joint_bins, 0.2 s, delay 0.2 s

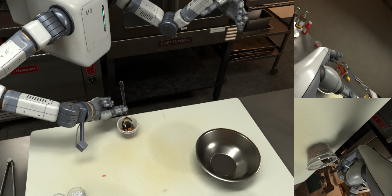R joints -47 76 17 123 131 -47 147, 316 -162 89, 63 76 -12, -61 40 -68, 0, tips 15 39 124, 24 51 125, 6 52 125, -11 43 56, -22 42 51. L joints 51 21 0 90 85 -72 45, 530 82 392, -10 -99 -13, -99 12 -11, 96, tips 15 12 123, 21 -106 124, 4 -106 125, -13 -107 122, -28 -104 102. Torso joints 664. Camera 718 -714 785, -35 64 -69, 87 50 1

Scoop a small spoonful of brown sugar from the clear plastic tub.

127 121 126 138 92 138 141 0 128 128 128 128 128 128 128 128 128 128 128 128 128 128 128 128 128 128 128 128 128 128 255 128 128 128 128 128 128 128 128 128 128 128 128 128 128 128 128
